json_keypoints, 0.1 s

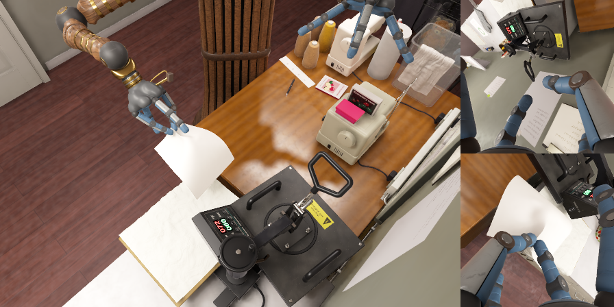R 677 -283 1223, 48 49 -73, 71 -71 -1, 0, tips 0 -15 180, 119 0 175, 2 3 180, -116 0 177. L 650 254 1501, 67 -32 -67, -60 29 -74, 32, tips 0 26 179, 146 0 157, 0 -26 179, -144 0 160. Camera 1351 -124 2146, -52 3 -85, 7 100 0
{"right": {"points": [619.0, -341.5, 1310.0, 669.9, -275.6, 1223.0, 684.1, -289.8, 1222.9], "thumb": [0.0, -15.1, 179.7], "index": [119.4, 0.0, 175.5], "middle": [1.6, 2.5, 180.0], "ring": [-115.6, 0.0, 176.8]}, "left": {"points": [569.4, 292.2, 1581.7, 634.4, 261.8, 1482.1, 665.9, 246.8, 1520.8], "thumb": [0.0, 26.0, 178.6], "index": [146.3, 0.0, 157.3], "middle": [-0.1, -25.7, 178.8], "ring": [-143.7, 0.0, 159.7]}}

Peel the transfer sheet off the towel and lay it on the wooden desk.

{"right": {"points": [593.8, -302.2, 1305.2, 635.8, -233.1, 1216.0, 651.4, -245.5, 1216.0], "thumb": [0.0, -5.9, 174.5], "index": [116.5, 0.0, 176.8], "middle": [-0.4, -8.2, 173.8], "ring": [-116.1, 0.0, 176.6]}, "left": {"points": [569.5, 292.1, 1581.5, 634.4, 261.7, 1481.7, 666.1, 246.6, 1520.7], "thumb": [0.0, 26.6, 178.6], "index": [145.8, 0.0, 157.8], "middle": [-0.1, -25.6, 178.8], "ring": [-146.6, 0.0, 156.8]}}
